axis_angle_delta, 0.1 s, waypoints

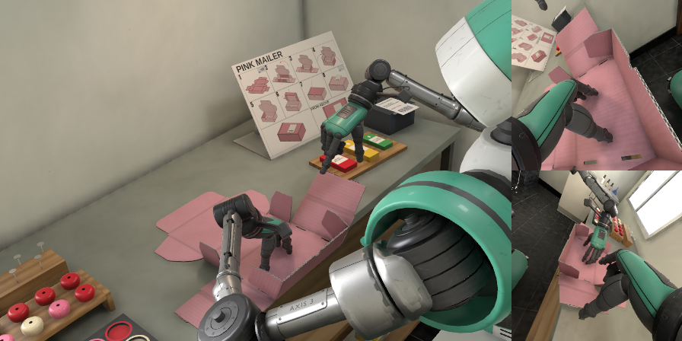R 461 -183 167, 2 14 -99, 18 97 14, 70, tips 16 -11 123, 15 105 124, 7 43 75, -10 40 66, -21 39 60. L 485 38 16, 0 0 -100, -18 98 0, 89, tips 15 2 126, 21 -97 127, 3 -108 124, -12 -102 122, -28 -101 104. Base. Camera -194 723 808, 62 -60 -50, -73 -68 -9

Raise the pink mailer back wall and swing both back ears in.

right position: 7.2 2.6 0.0; rotation: -0.02 1.00 0.00 0.1; gripper: 4.2; thumb: 0.0 2.0 0.1; index: 0.0 -2.2 0.1; middle: 0.0 0.0 0.0; ring: 0.0 0.0 0.0; little: 0.0 0.0 0.0
left position: -0.1 0.3 -1.4; rotation: 0.63 0.76 -0.17 1.1; gripper: 7.3; thumb: 0.1 -1.8 0.2; index: 0.0 0.7 0.1; middle: 0.0 0.6 0.1; ring: 0.0 0.0 0.0; little: 0.0 -0.1 0.0
base: 0.0 0.0 0.0
